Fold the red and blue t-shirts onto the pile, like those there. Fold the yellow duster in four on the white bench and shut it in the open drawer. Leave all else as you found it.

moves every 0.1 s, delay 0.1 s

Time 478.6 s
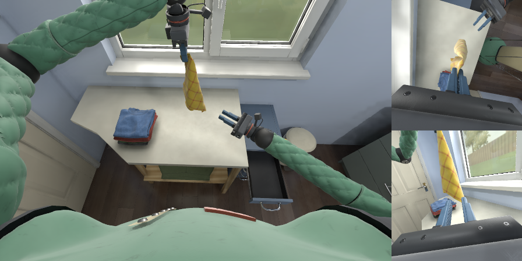C558 R527654371416488553554500584024e654643246 L489596389509600500497500400002e369574349 E500557

R497502498
hold
hold
R499498499
hold
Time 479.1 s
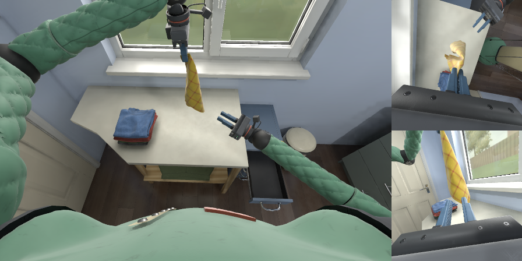C558 R526655371416486552553500585024e653645246 L489596389509600500497500400002e370574349 E500557

R498498499
R497498499 L497498498
hold
hold
hold
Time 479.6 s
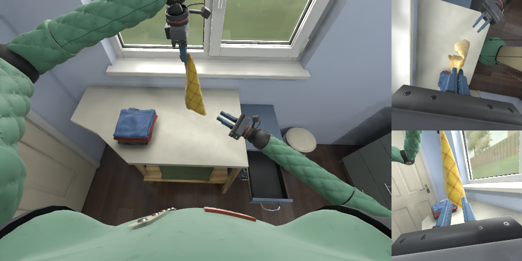C558 R526655371416486552553500585024e653645246 L489596389509600500497500400002e369574349 E500557

hold
hold
L499499499
hold
hold
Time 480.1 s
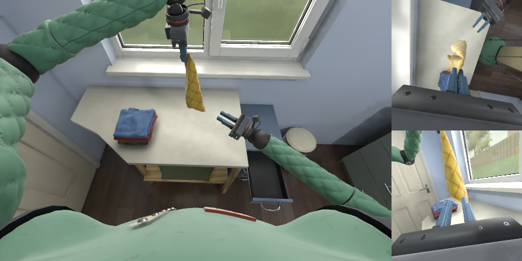C558 R526655371416486552553500585024e653645246 L489596389509600500497500400002e369574349 E500557

hold
hold
hold
hold
hold
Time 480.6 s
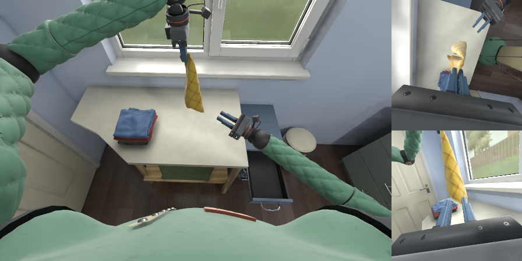C558 R526655371416486552553500585024e653645246 L489596389509600500497500400002e369574349 E500557

hold
hold
hold
hold
hold
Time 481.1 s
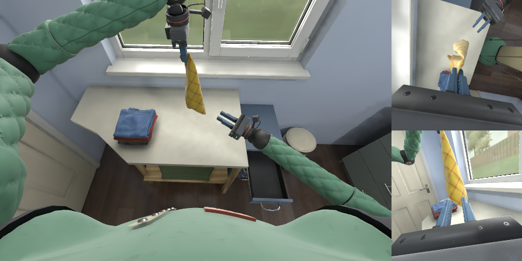C558 R526655371416486552553500585024e653645246 L489596389509600500497500400002e369574349 E500557

hold
hold
hold
hold
hold
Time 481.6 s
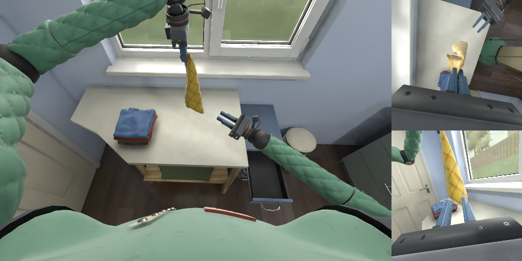C558 R526655371416486552553500585024e653645246 L489596389509600500497500400002e369574349 E500557

hold
hold
hold
hold
hold
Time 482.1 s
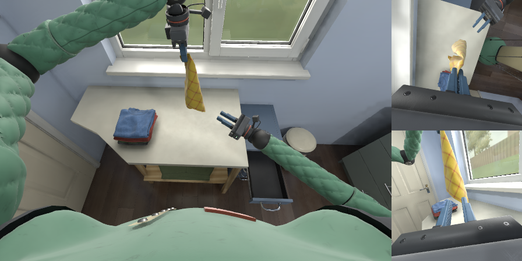C558 R526655371416486552553500585024e653645246 L489596389509600500497500400002e369574349 E500557

hold
hold
hold
hold
hold
